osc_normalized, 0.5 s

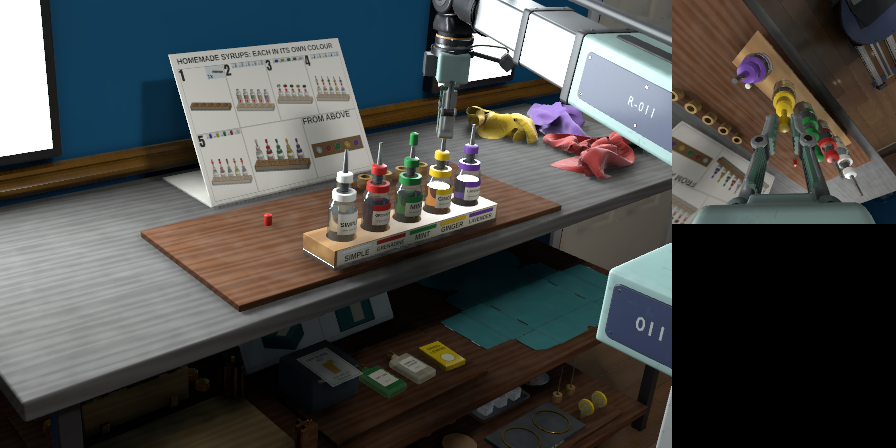R -135 -637 202, 0 0 -100, 66 75 0, 18. Base. Camera 900 277 588, -60 -69 -39, -77 64 5

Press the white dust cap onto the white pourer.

[-0.010, -0.011, 0.115, 0.000, 0.000, -0.070, 0.37, 0.000, 0.000, 0.000]
